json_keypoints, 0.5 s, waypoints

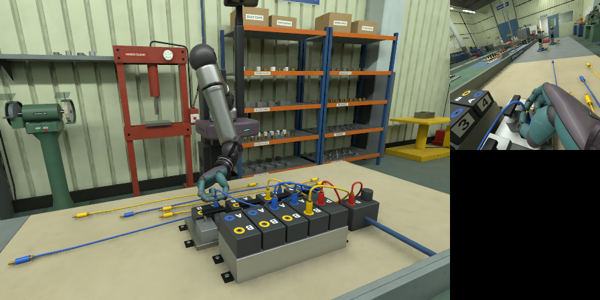R 602 -238 893, 78 -8 -62, -1 -99 12, 0, tips 21 37 104, 19 55 106, 6 43 69, -10 40 61, -21 40 55. Base. Camera 1193 -436 1212, -90 35 -25, 37 93 -3
{"arm": {"points": [509.1, -229.0, 967.8, 602.4, -228.6, 891.7, 602.3, -248.4, 894.0], "thumb": [21.1, 36.7, 104.4], "index": [19.0, 55.3, 105.6], "middle": [6.4, 43.2, 68.7], "ring": [-9.8, 40.2, 61.0], "little": [-21.0, 40.4, 55.2]}, "base": [0.0, 0.0, 0.000]}

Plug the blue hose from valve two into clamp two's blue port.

{"arm": {"points": [506.9, -225.4, 951.3, 599.1, -223.9, 873.8, 599.0, -243.8, 875.9], "thumb": [19.3, 48.6, 98.7], "index": [21.2, 43.5, 99.9], "middle": [6.4, 44.2, 63.9], "ring": [-9.8, 41.2, 57.4], "little": [-21.3, 41.6, 51.4]}, "base": [0.0, 0.1, 0.000]}
